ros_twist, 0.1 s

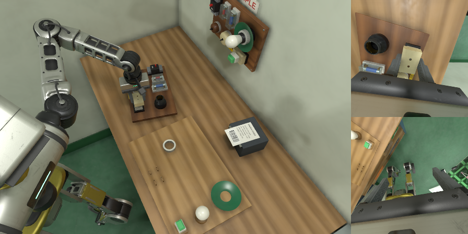R 352 -197 331, 0 0 -100, 0 -100 0, 110. L 185 482 84, 1 0 -100, -89 -46 0, 40. Base. Camera 499 -152 933, -13 55 -82, 98 22 -1

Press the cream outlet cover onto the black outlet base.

right_twist: {linear: {x: 0.000, y: 0.000, z: 0.000}, angular: {x: 0.00, y: 0.00, z: 0.00}}
right_gripper: {position: 0.110}
left_twist: {linear: {x: -0.015, y: 0.013, z: -0.052}, angular: {x: 0.08, y: 0.02, z: -0.06}}
left_gripper: {position: 0.030}
cmd_vel: {linear: {x: 0.000, y: 0.000}, angular: {z: 0.00}}
